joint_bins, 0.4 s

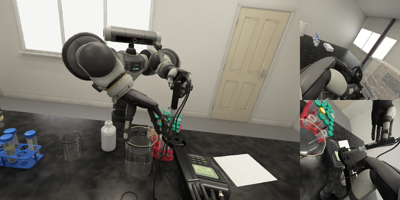R joints -58 138 62 34 147 -71 -99, 749 -404 260, 41 -11 -91, 26 97 0, 80, tips 13 -8 104, 17 83 106, 3 86 106, -10 86 102, -24 85 87. L joints 111 -16 -86 51 28 -51 148, 740 -290 362, 51 -81 -30, -85 -52 -2, 11, tips 12 -28 104, 17 -52 105, 2 -51 105, -10 -47 102, -23 -49 92. Torso joints 236. Camera 974 -623 475, -66 66 -37, 67 73 10

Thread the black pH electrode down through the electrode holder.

128 128 128 128 128 128 128 255 128 128 128 128 128 128 128 128 128 128 128 128 128 128 128 128 128 128 129 127 127 129 1 128 128 128 128 128 128 128 128 128 128 128 128 128 128 128 128
